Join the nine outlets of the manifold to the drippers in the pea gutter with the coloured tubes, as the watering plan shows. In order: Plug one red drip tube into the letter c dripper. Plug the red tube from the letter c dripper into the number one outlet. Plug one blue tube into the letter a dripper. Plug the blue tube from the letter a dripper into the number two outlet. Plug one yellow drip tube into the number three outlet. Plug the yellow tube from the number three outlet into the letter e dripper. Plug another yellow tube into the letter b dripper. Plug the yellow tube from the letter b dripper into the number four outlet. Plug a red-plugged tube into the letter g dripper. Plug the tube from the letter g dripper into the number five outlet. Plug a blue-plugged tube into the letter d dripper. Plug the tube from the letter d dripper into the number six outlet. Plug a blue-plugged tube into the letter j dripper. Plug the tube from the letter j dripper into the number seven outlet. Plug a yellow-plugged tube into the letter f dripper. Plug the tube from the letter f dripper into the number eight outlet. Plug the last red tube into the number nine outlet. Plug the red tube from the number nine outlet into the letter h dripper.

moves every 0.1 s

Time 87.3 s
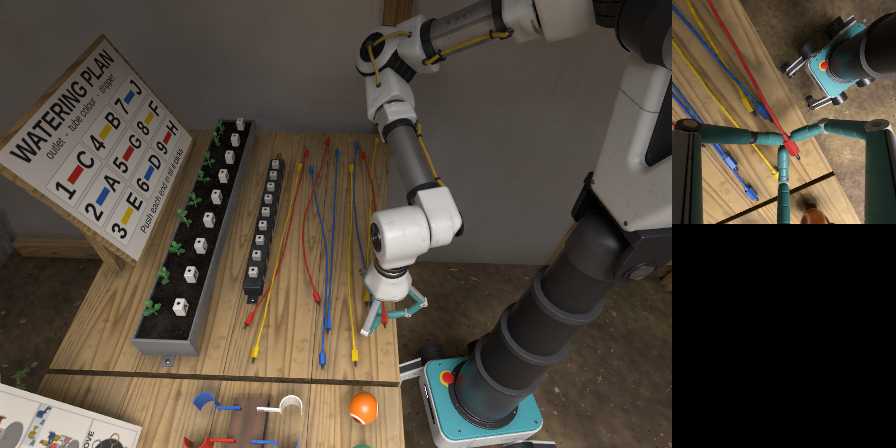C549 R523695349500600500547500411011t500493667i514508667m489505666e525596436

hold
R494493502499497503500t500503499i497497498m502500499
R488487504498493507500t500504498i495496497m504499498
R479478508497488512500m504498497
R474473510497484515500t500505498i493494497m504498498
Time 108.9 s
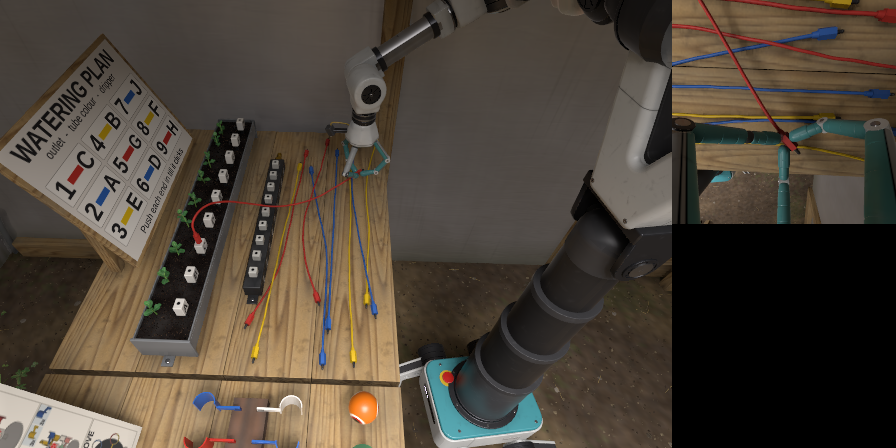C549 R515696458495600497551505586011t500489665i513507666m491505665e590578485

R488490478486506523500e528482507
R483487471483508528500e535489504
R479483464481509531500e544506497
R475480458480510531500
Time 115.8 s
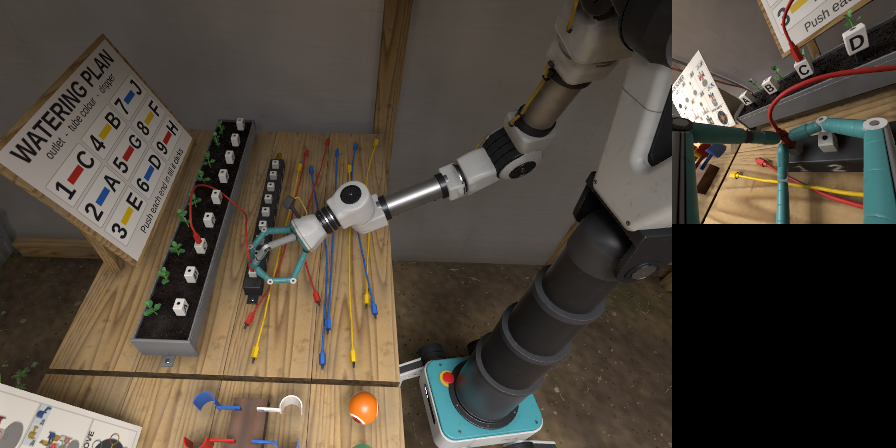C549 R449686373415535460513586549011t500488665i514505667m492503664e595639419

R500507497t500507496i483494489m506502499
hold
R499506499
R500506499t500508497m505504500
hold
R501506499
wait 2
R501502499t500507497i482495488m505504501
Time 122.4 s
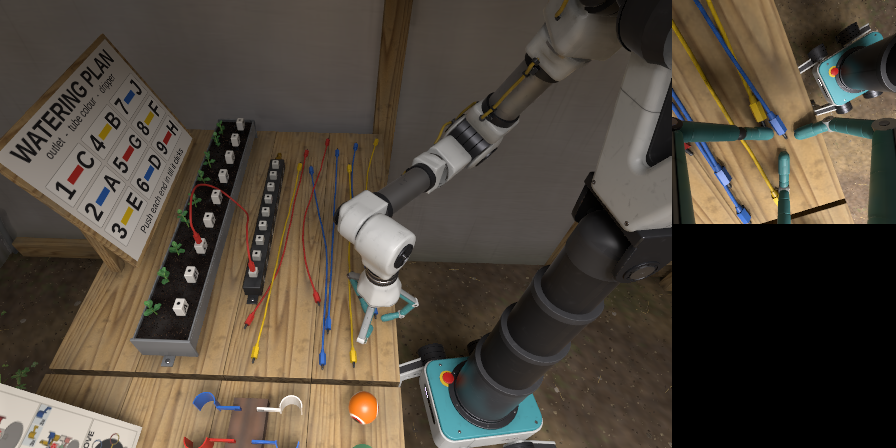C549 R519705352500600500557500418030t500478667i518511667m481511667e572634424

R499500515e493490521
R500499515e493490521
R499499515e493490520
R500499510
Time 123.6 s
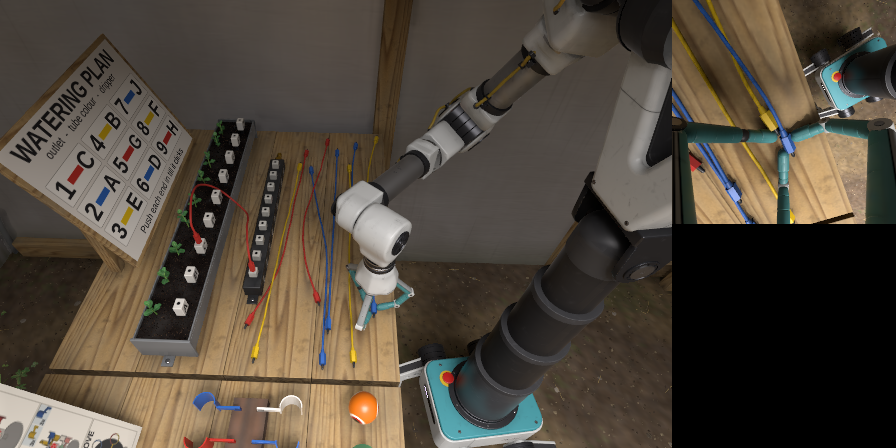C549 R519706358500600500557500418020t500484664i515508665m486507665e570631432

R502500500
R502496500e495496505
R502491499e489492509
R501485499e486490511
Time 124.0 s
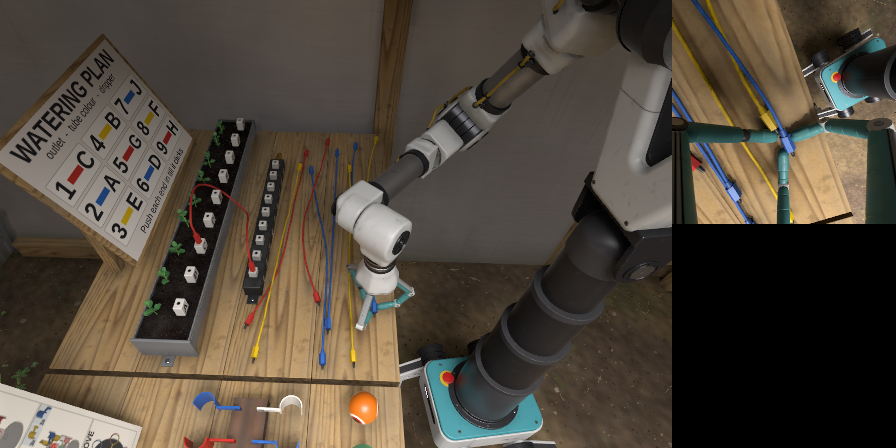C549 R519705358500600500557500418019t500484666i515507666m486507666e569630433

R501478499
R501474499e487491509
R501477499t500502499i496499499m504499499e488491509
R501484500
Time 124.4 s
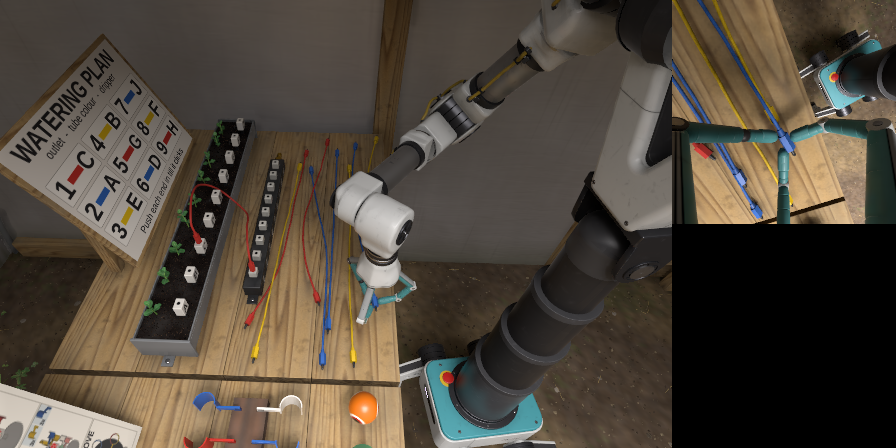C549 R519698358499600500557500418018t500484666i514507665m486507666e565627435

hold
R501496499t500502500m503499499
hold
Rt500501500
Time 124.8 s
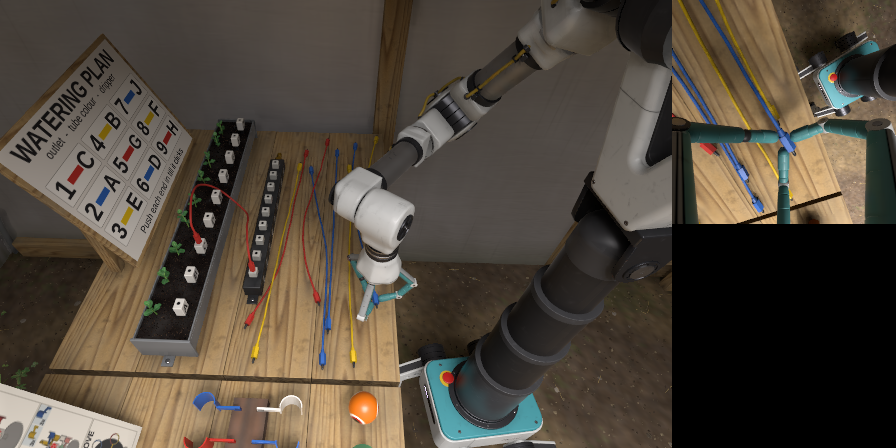C549 R519697359500600500557500418017t500485666i514507666m487507666e563626436

Ri496498499
hold
R499498499500499500500t500502499i495497498m504499499
R494492498502496503500t500505497i492496496m507497497e488493504
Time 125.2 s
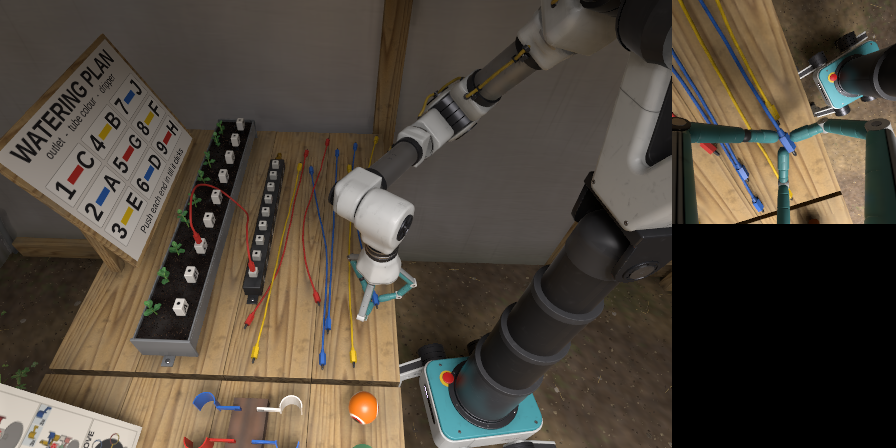C549 R519697358500600500557500418016t500485666i513507666m487506666e563626436

R487485498504492507500e475486505
R479477497506488511500t500506498i490495496m507497497e462477507
R472471497508485514500m505499498e456473505
R467466496510482517500i491494496e448466503
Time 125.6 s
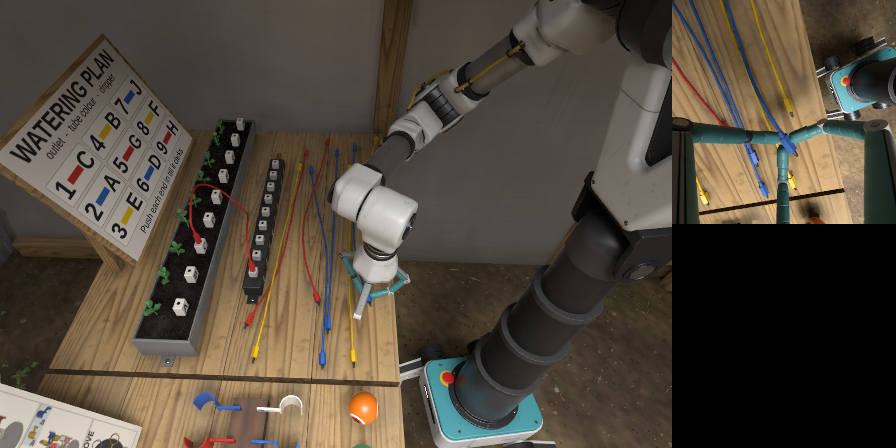C549 R513691358490599505565510425011t500488665i512507666m490504665e554621437

R463462495511479519500e445460501
R461459495512478520500i492493495e444455500
R459458495512477520500m505500499e447453499
R459458495513478520500e448449496
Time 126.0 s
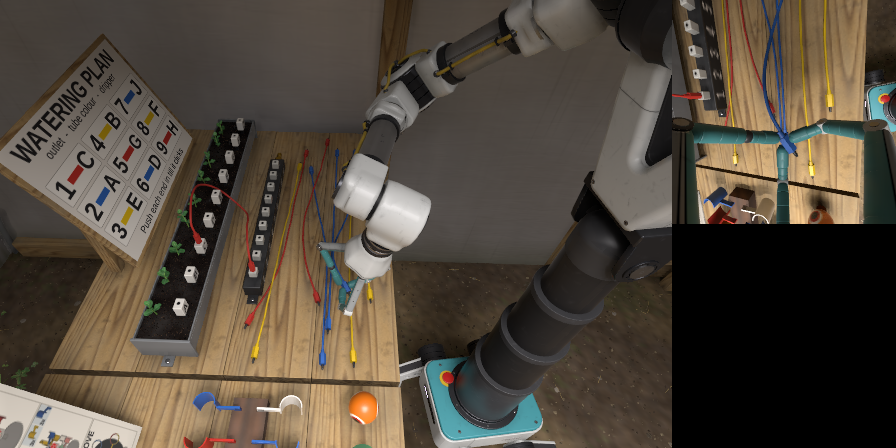C549 R499679357468594512576533444011t500488665i512507666m490504665e537609437

R457460494513478520500e448444492
R454465493515479520500e448441484
R451472491518481520500m505501498e448440473
R448478491520482520500e451440463
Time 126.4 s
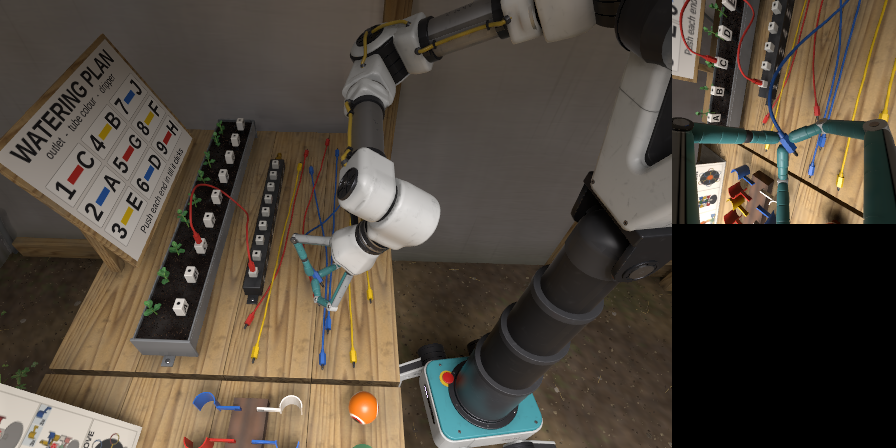C549 R483667356445582515576557469011t500488665i512507666m490504665e520591432

R446481490521483520500e455440455
R445482490521484521500e461442450
R445482490521484521500i492493494m505501498e466441446
R445482490521484521500e473447442
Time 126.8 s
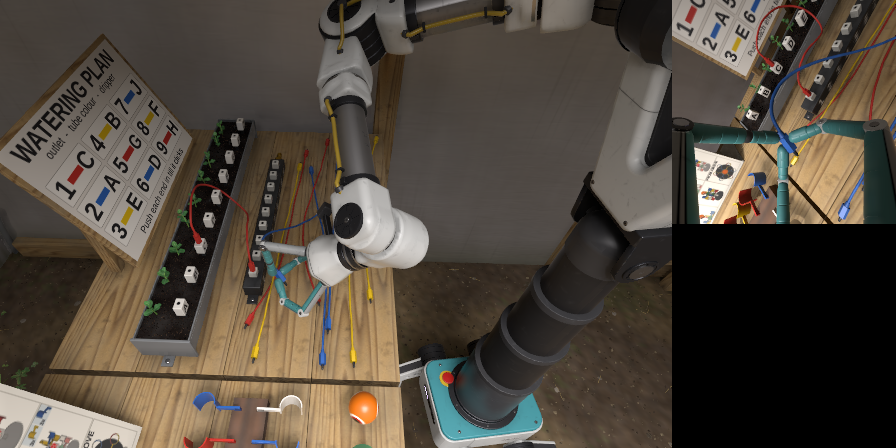C549 R467662353428566520567574493011t500488665i512507666m490504665e506573417

R444482491522484521500e481458448
R444483490522484521500t500506497i490495496m507497497e487465446
R445485491521485520500e491466442
R445491491519486518500e495471436
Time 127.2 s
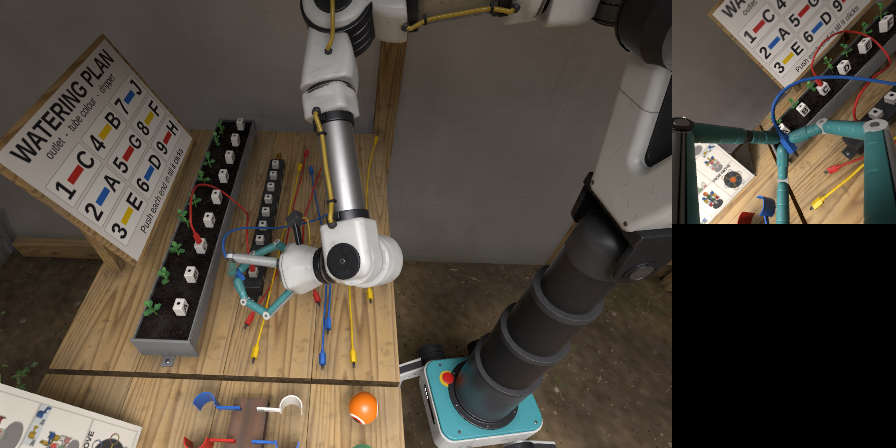C549 R446655351410541518544586526010t500488665i512507666m491503665e501561399

R445498493517488516500e500481437
R448511497513491512500e505500444
R452521500509494509500e508515455
R459526501505497505500e508525470
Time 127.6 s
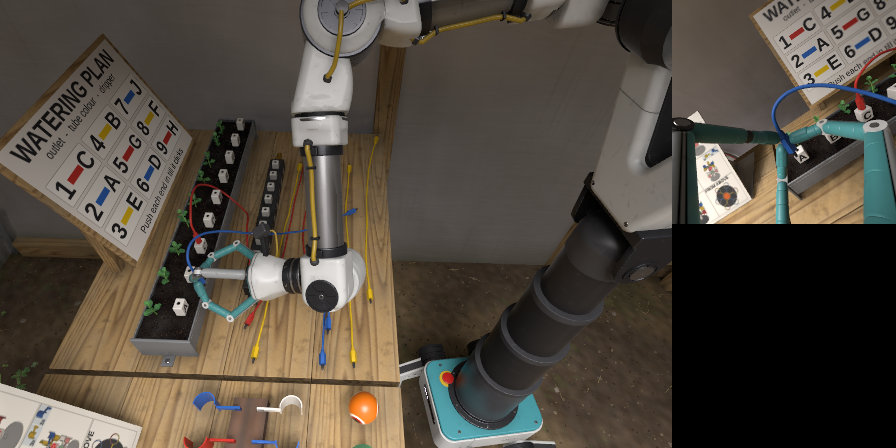C549 R429656349404524513527586544010t500489665i511508666m491503665e501558381

R466527501503499502500e508529480
R474523500502501500500
R481519500
R489512500
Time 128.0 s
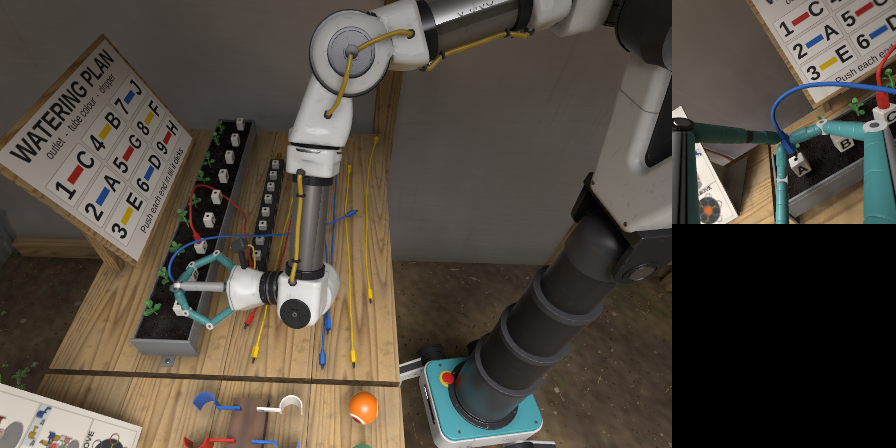C549 R419664350403522513525585546010t500489665i511508666m491503665e504566375

hold
hold
hold
hold
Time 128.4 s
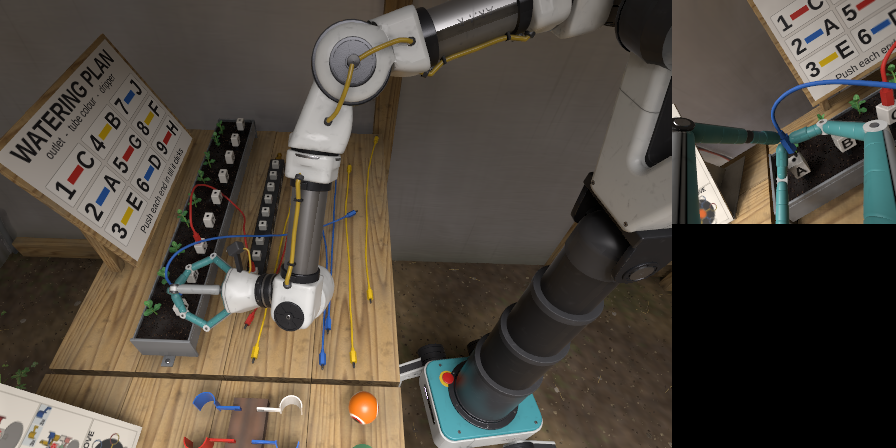C549 R417666350403522514526585546010t500489665i511508666m491503665e504568375

hold
hold
hold
hold
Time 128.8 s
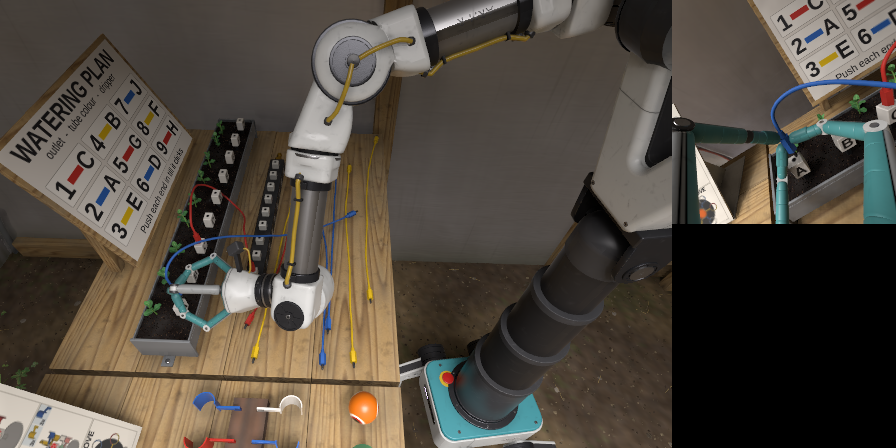C549 R417666350403522514526585546010t500489665i511508666m491503665e504568375

hold
hold
hold
hold
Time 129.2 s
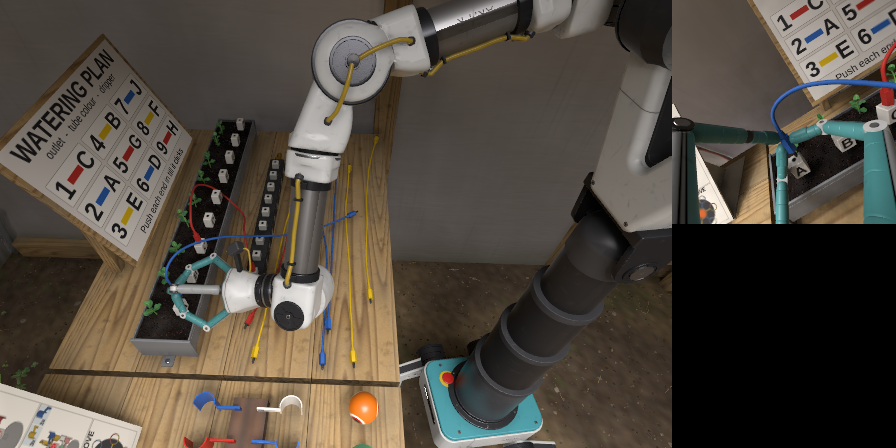C549 R417666350403522514526585546010t500489665i511508666m491503665e504568375

hold
hold
hold
hold
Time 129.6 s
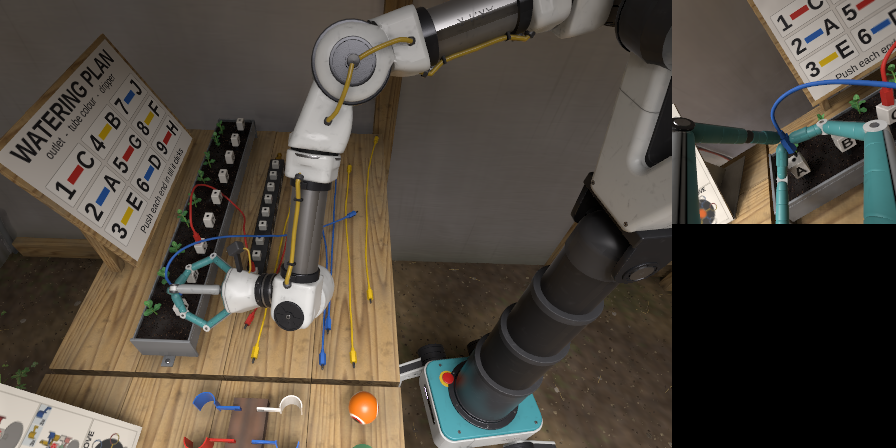C549 R417666350403522514526585546010t500489665i511508666m491503665e504568375

hold
hold
R499500496499499499500t500505498i492494496m506500497
R497502494497498498500t500504498i493494497m505500498
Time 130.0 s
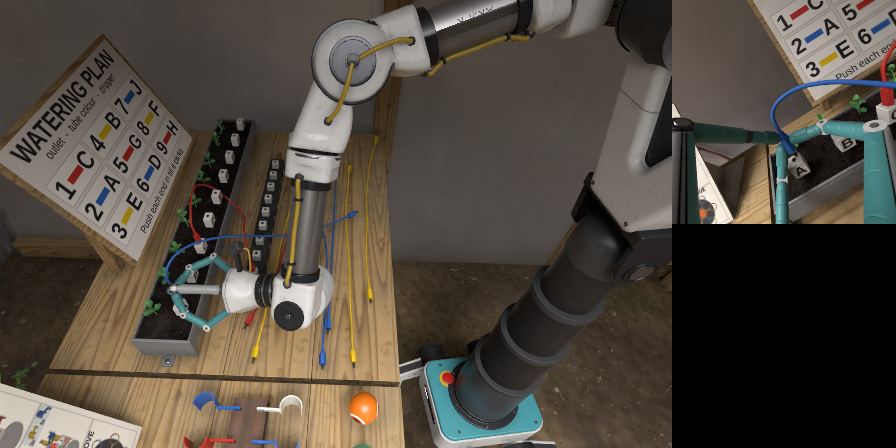C549 R417666350403522513526585546010t500489665i511508666m491503665e504568375

R496503493t500503499i494495498m504501499
R496504495
R497504497t500502499i494495497m503501498
R497504498m503501498
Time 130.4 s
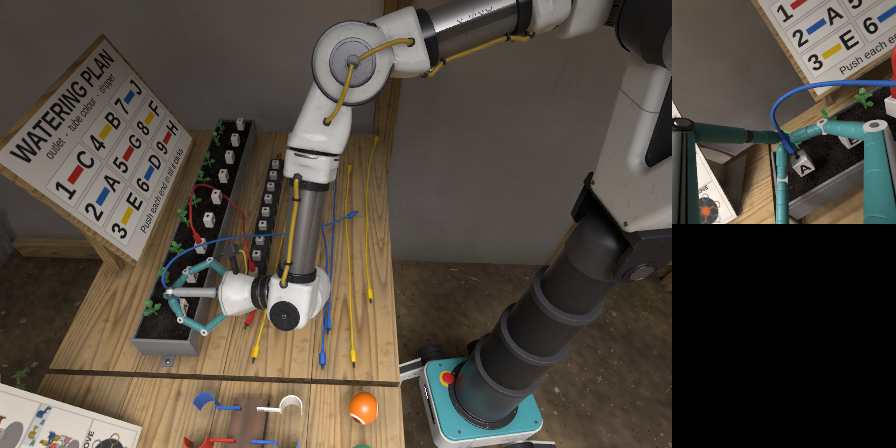C549 R416668348404524511527585544011t500488666i512508667m491503666e504569375

R498504498i495495497e503505494
R499504498t500502499m503501499e503504495
Re502504496
hold
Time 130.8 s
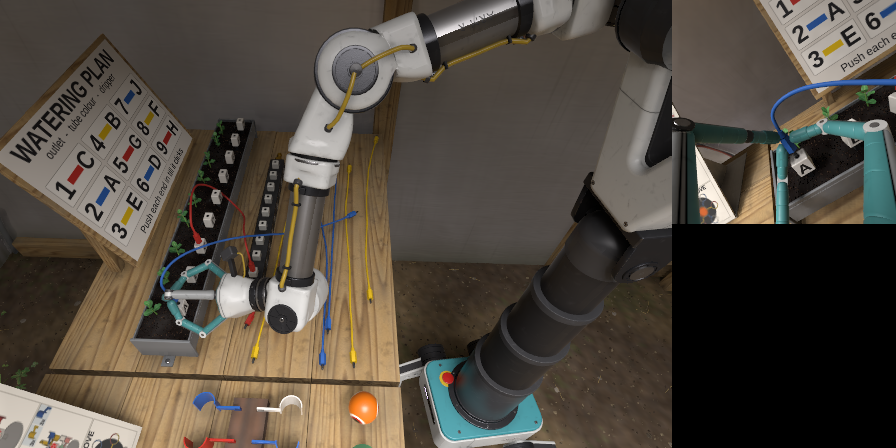C549 R415669348404524511527586544011t500488666i512508667m490503666e505570374

hold
Ri495496498
hold
hold
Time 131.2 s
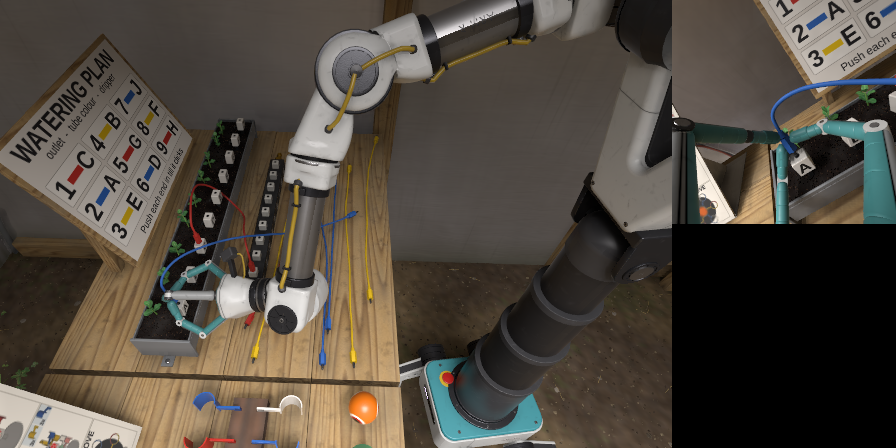C549 R415669348404524511527586544011t500488666i512508667m490503666e505570374

R501500500500501498500
R502501499499502496500
R503500499499502494500
R504500499499503494500
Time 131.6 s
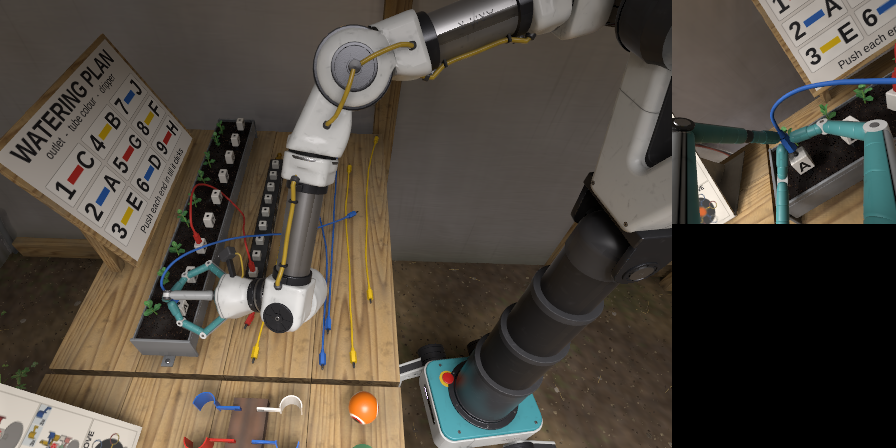C549 R415670348405528513531585543011t500488666i512508667m490503666e505569374

R505499499499503494500
R506499499499503494500
R506498500499503493500
R506498500499502494500
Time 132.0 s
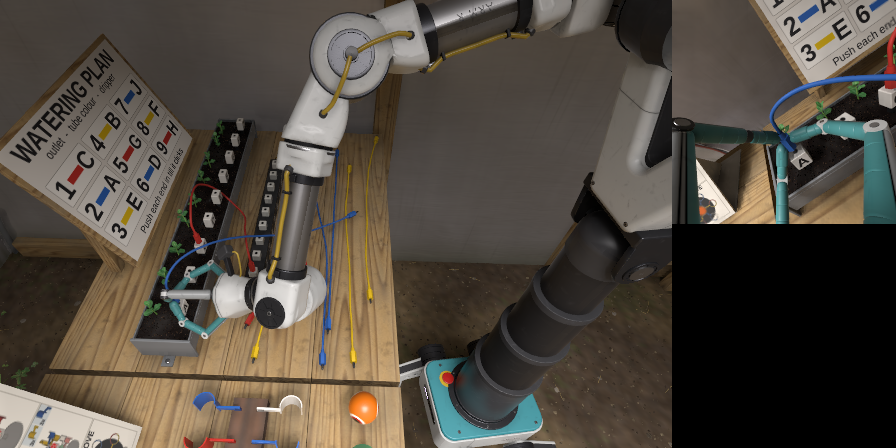C549 R416670348407535515538583541011t500489665i512508668m490503667e504566375

R506499500499502495500
Rt500501500i494496496
hold
hold
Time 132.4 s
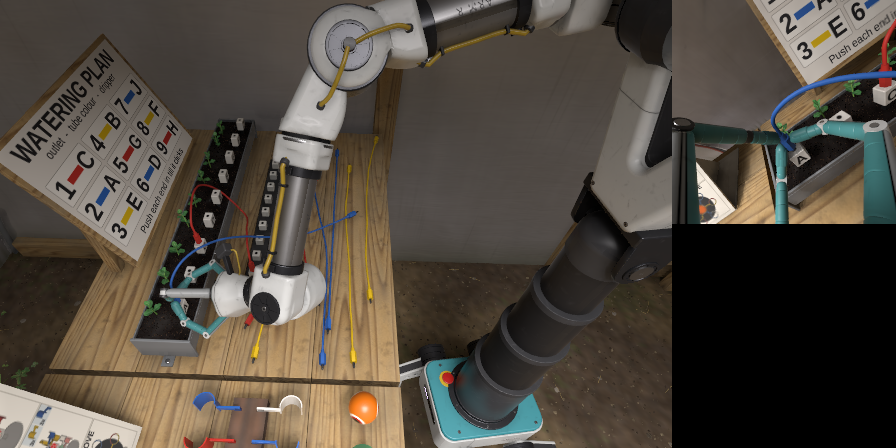C549 R417670348409538516541582540011t500489665i512508667m489503667e503564376

R502499499
hold
Ri493495496m506501496
R502500499t500505499i489493493m510499493
R502502499t500507497i486491490m513497490
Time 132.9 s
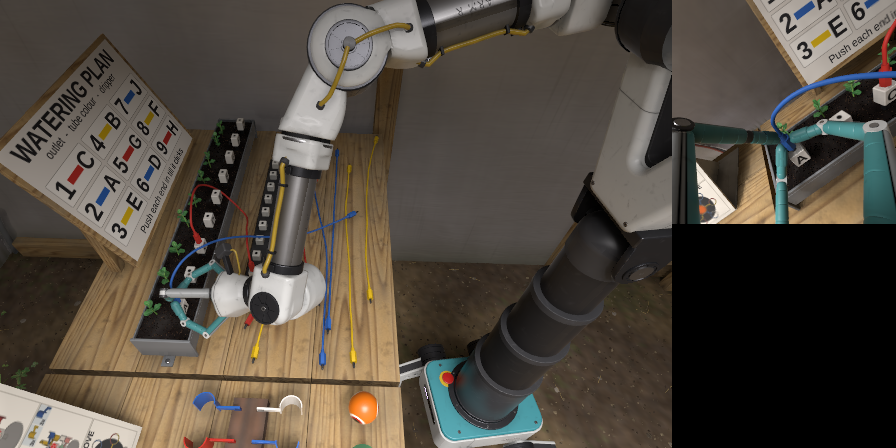C549 R417670348409538516541582540011t500489665i511508667m490502667e503564377

R502504499i486491491
R503506499t500507497i486490491m513498491
R503507499t500507498
R503509499m511501493
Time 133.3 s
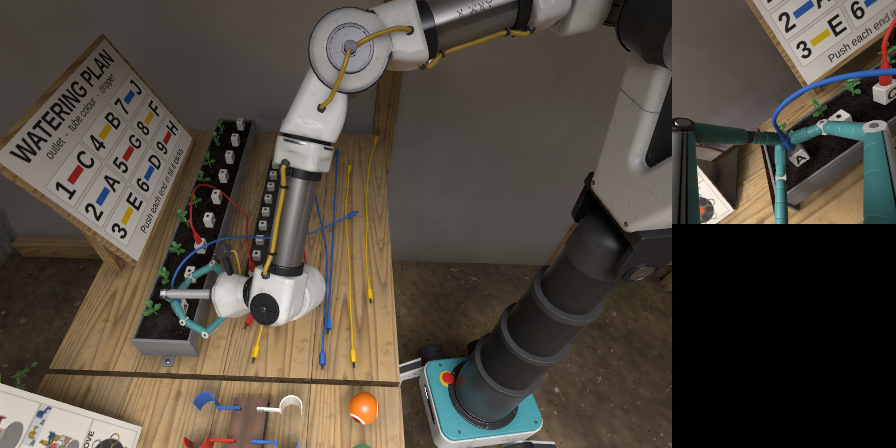C549 R417671348409538517541582540008t500490665i511508666m493499665e503565376

R504510499
R504509499
R504508498m509505495
R503508497
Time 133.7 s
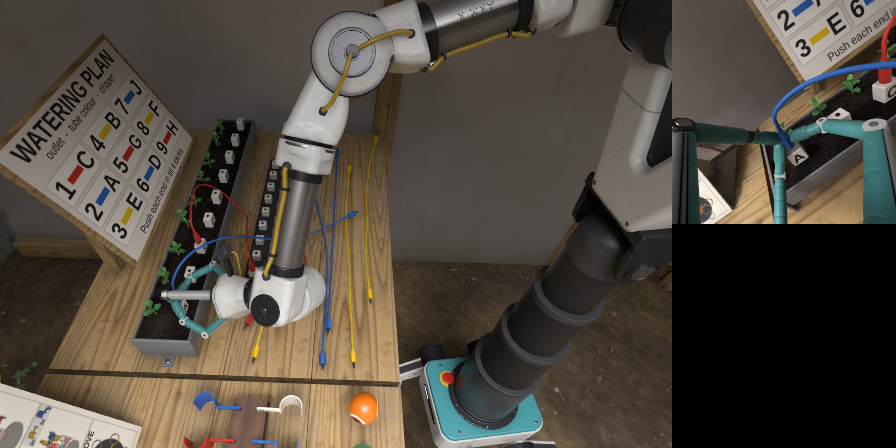C549 R417672348409538517541582540007t500490665i513506666m494497665e504567376

R502507498
R502507499
hold
R504506500
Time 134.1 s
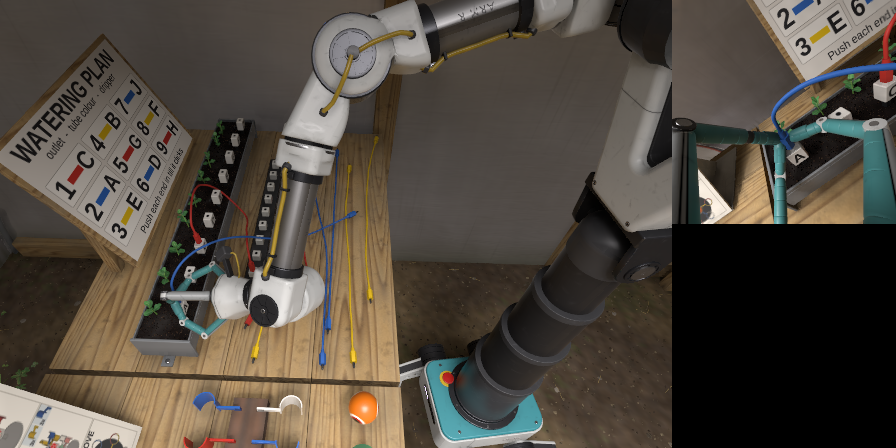C549 R417673348409538517541582540007t500490665i513506666m494497665e504567376

hold
R504506499
Rm509506495
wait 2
R503502499
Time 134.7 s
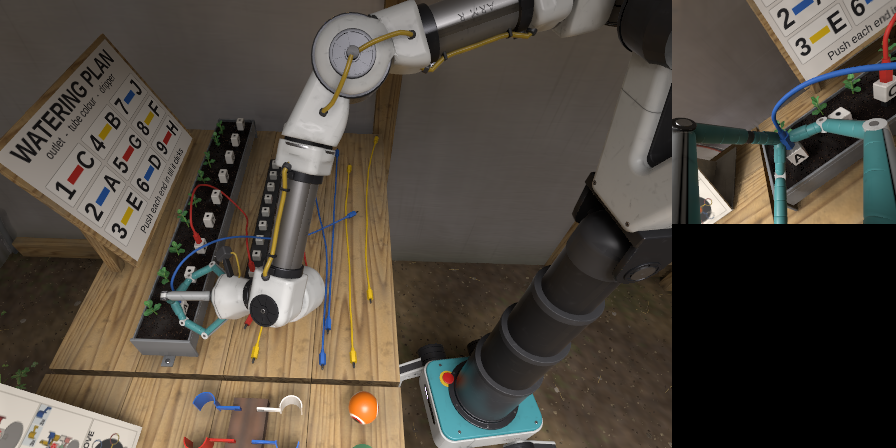C549 R417673348409538517541582540007t500490665i513506666m494497665e504567376

R502498500t500505498i488494494m507505496
R501497500t500502500i495498499m502502499
R502496500t500499500i500499500m499500500
R502495500t500498500i501500500
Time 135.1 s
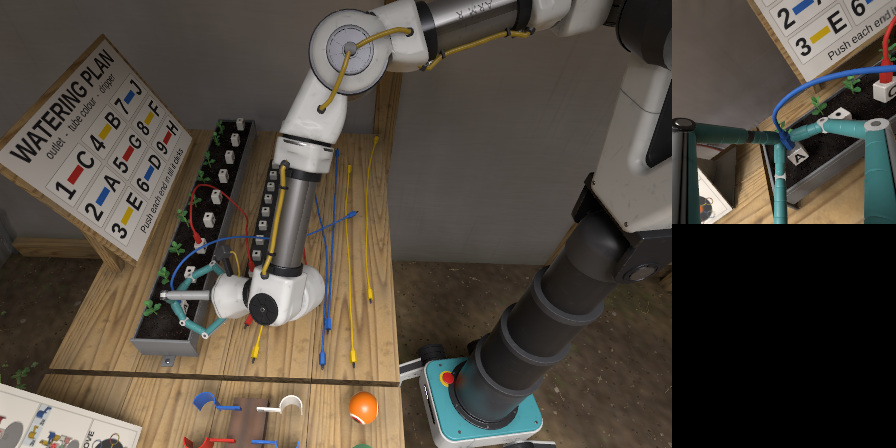C549 R417672348409539516542582540010t500489666i514507667m493498665e503566377

R501494500t500498499i501500499m499501499
Rt500498499i501501499m498501499
Rt500494500i504502500m494505500
R501497499t500492502i505503501m489510502
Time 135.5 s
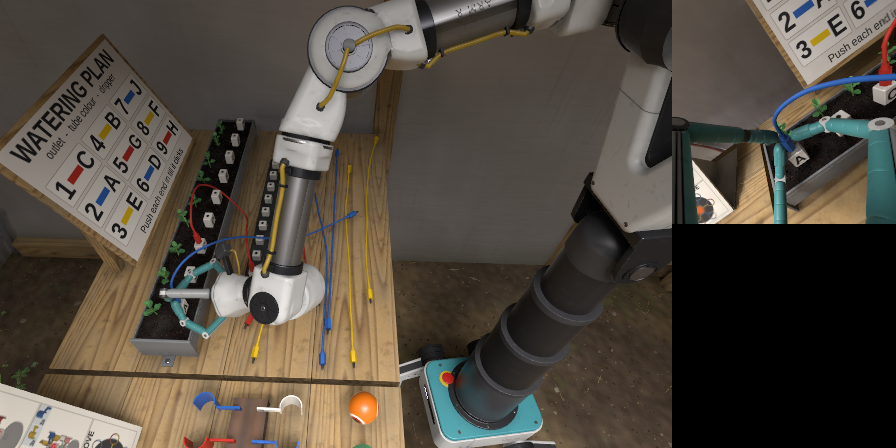C549 R417671348409538516541582540018t500484665i517508666m489501665e503565377

Rt500495502i503502501m492510502
Ri500501501m496506502
Ri498500501
hold
Rm500501500
hold
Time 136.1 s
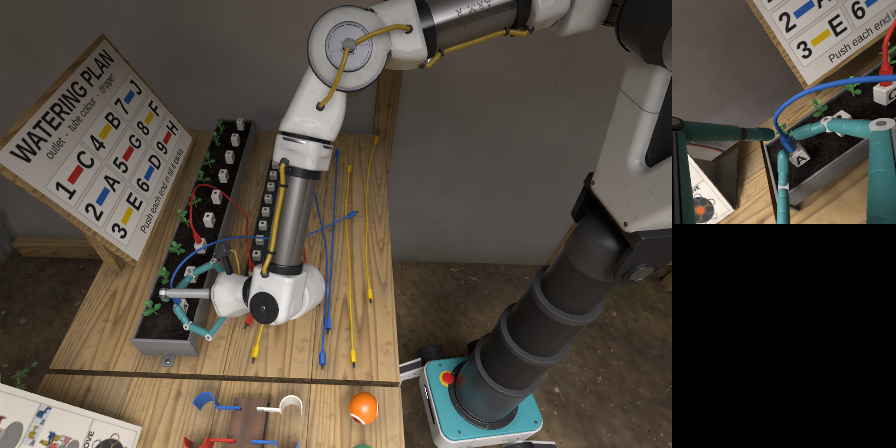C549 R417671348409538516541582540027t500480667i517510668m483510667e503565377

R500498498
R500498497
hold
hold
hold
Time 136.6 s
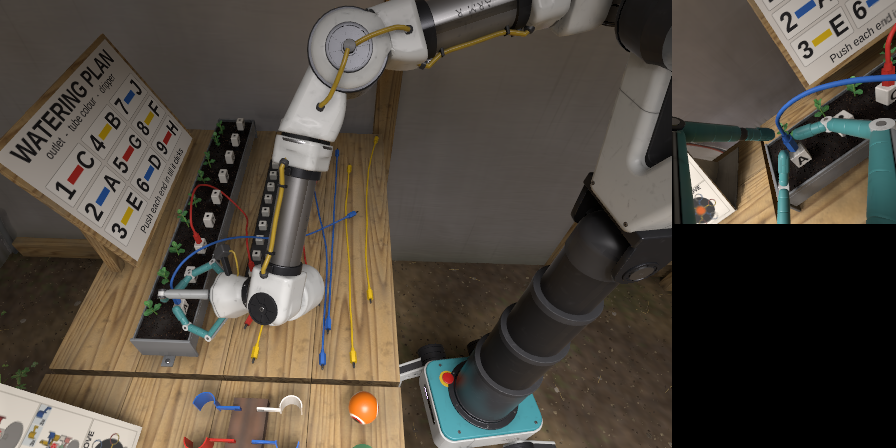C549 R416671348409538516541582540027t500480667i517510668m483510667e503565377

Rt500502501i497499500m502499501
Rt500504501i495497500m504498501
Rt500505500m504498500
Rt500505500i500500499m505497500
Rt500505500m505497500
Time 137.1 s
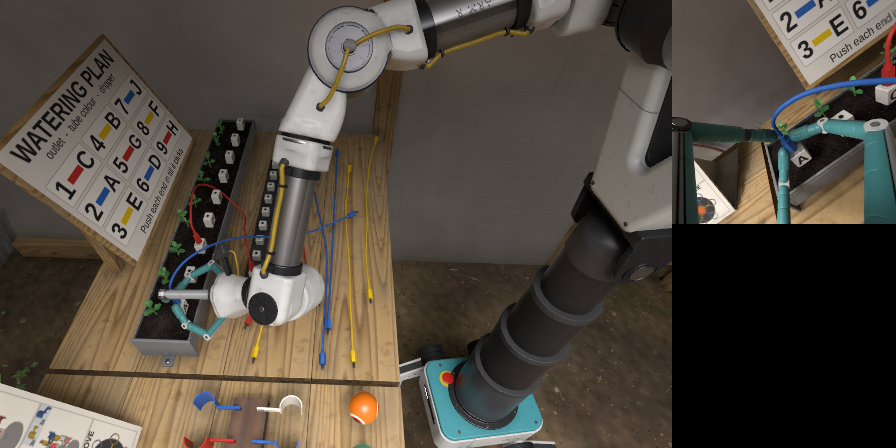C549 R416671348409538516541582540017t500486667i514508668m487508668e503565377

Rt500505500i501501500m505497500
Rt500505500m505497499
Rt500505500m500500499
Rt500501499i498499499m502500499
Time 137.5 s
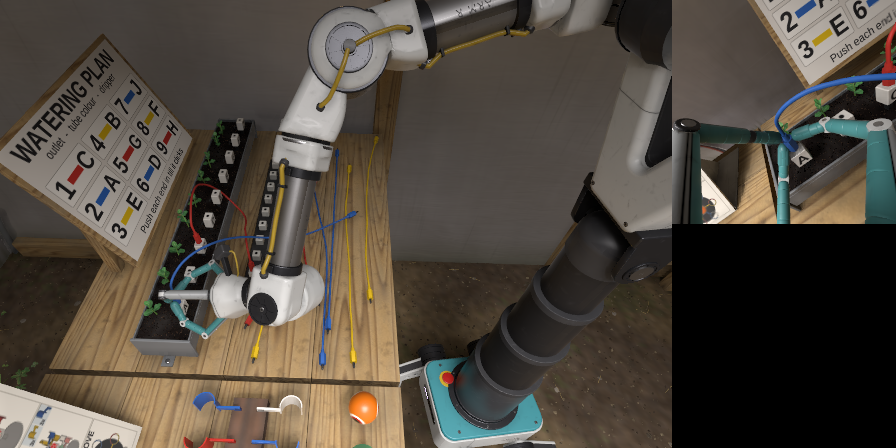C549 R416671348409538516541582540011t500491668i515509668m491505668e503565377

Rt500502497i495497497m504498497
hold
Rt500502499i496497498m503499499
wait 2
R501500499t500504498i494496497m505499498
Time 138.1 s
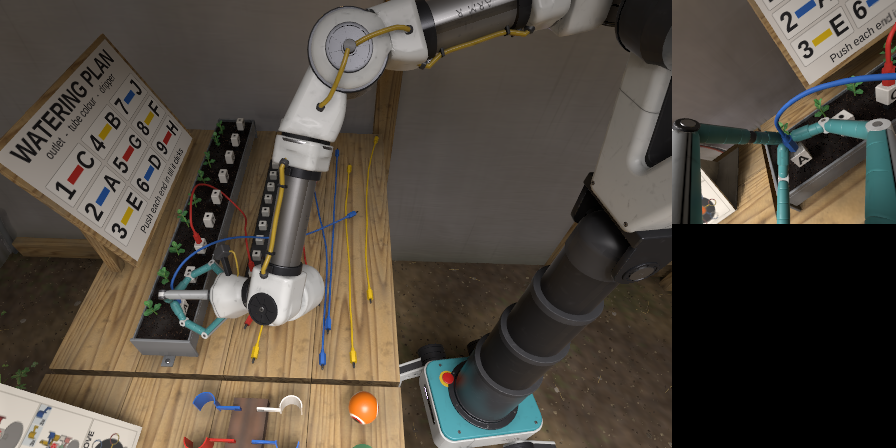C549 R416671348409538516541582540010t500491667i514508667m492504667e503565377

R501501499t500506496i491494495m508497496
R502503499t500507496
R502505500t500506496
R502507500i490495495
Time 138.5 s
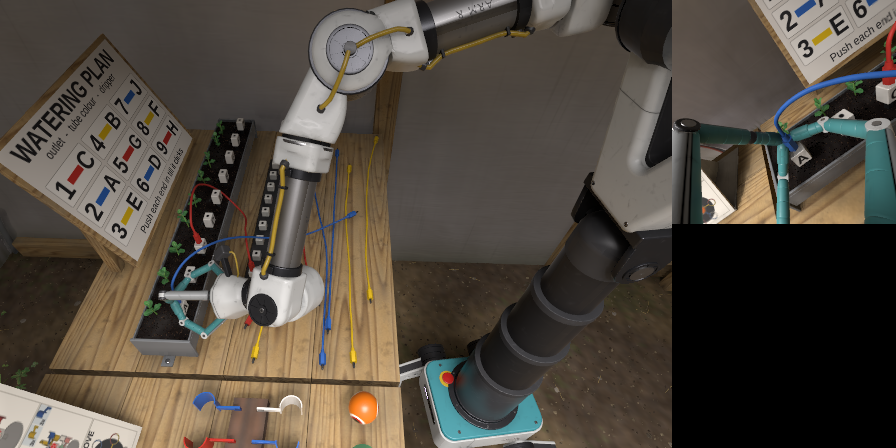C549 R416671348409538516541582540007t500492666i515507667m494502666e503566376

R502508500t500508496i488495494m507498497
R503509500t500509495i486495493m508499496
R504509499t500509494m508499496
hold
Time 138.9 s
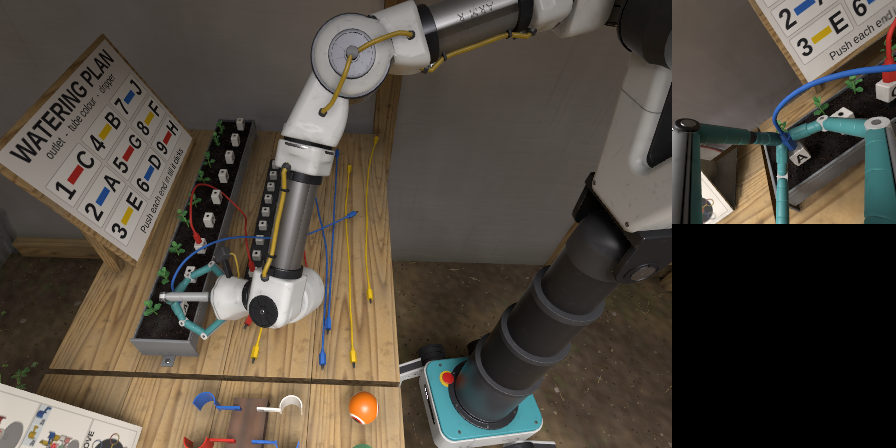C549 R416672348409538517541582540006t500492666i515505666m495500665e504567376

R502508498i485496494m508500497
R500507499
R499507500
R501505502
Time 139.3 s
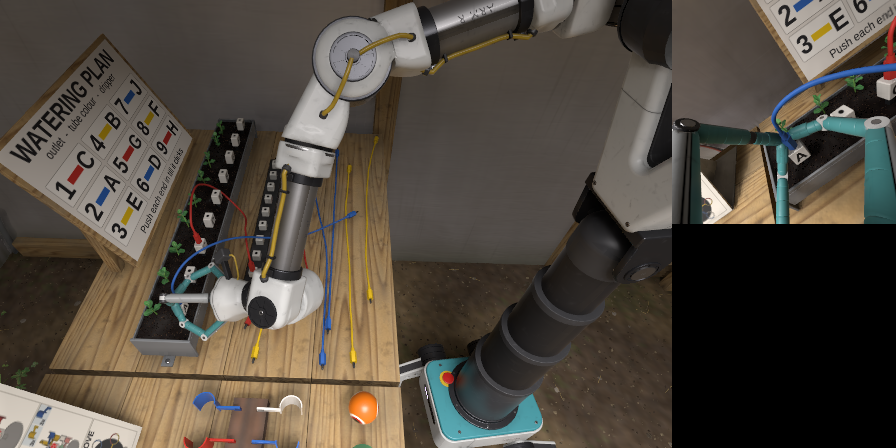C549 R416673347409538516542582540006t500493665i516505666m496500664e504568376

hold
R503503502
R503503501t500509495i484497493
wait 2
R503505500
R503506500
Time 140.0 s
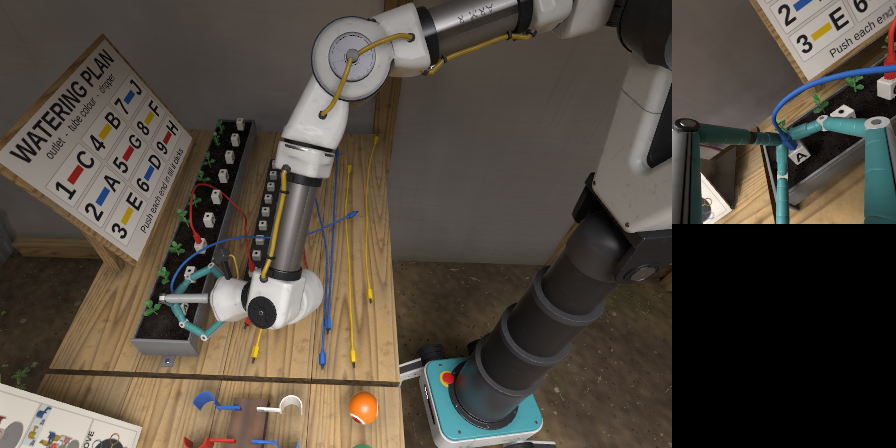C549 R416673347409538516541582540006t500493665i515505666m496500664e504568376

R503507500
R503508501
Re502507496
Ri484498493m507501498
